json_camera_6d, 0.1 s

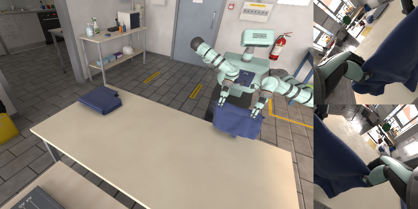R 407 -5 1008, -5 80 60, -55 47 -68, 4, tips 14 35 103, 17 51 105, 4 51 105. L 560 60 932, -5 80 60, 56 -47 68, 9, tips 14 -31 103, 18 -52 105, 4 -52 105. Base. Camera 811, 5 -80 -60
{"right": {"position": [0.407, -0.005, 1.008], "rotation": [0.831, 0.369, -0.417, -0.554, 0.474, -0.684], "gripper": 0.004, "thumb": [0.014, 0.035, 0.103], "index": [0.017, 0.051, 0.105], "middle": [0.004, 0.051, 0.105]}, "left": {"position": [0.560, 0.060, 0.932], "rotation": [-0.825, -0.371, 0.426, 0.562, -0.470, 0.680], "gripper": 0.009, "thumb": [0.014, -0.031, 0.103], "index": [0.018, -0.052, 0.105], "middle": [0.004, -0.052, 0.105]}, "base": [0.000, 0.000, 0.000]}

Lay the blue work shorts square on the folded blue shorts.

{"right": {"position": [0.412, -0.035, 1.006], "rotation": [0.840, 0.363, -0.402, -0.539, 0.486, -0.688], "gripper": 0.000, "thumb": [0.018, 0.066, 0.083], "index": [0.016, 0.026, 0.093], "middle": [0.004, 0.039, 0.099]}, "left": {"position": [0.568, 0.028, 0.933], "rotation": [-0.835, -0.361, 0.415, 0.548, -0.480, 0.685], "gripper": 0.000, "thumb": [0.018, -0.066, 0.082], "index": [0.016, -0.028, 0.093], "middle": [0.004, -0.040, 0.099]}, "base": [0.000, 0.000, 0.000]}
